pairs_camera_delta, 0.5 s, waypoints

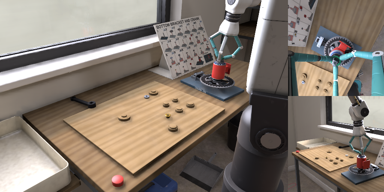R 352 -154 1165, -9 81 57, 57 51 -64, 24, tips 0 -17 165, 17 9 167, -17 8 166. Base. Camera 532, 0 -89 -46

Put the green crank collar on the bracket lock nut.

position x=+1 y=+2 z=+2 rotation rx=-0.3 ry=+20.2 rz=+10.6 grip=-15 thumb thumb_x=+0 thumb_y=+5 thumb_z=-3 index index_x=-4 index_y=-2 index_z=-1 middle middle_x=+4 middle_y=-3 middle_z=-1 | base forward=+0 left=+0 turn_left=+0.0
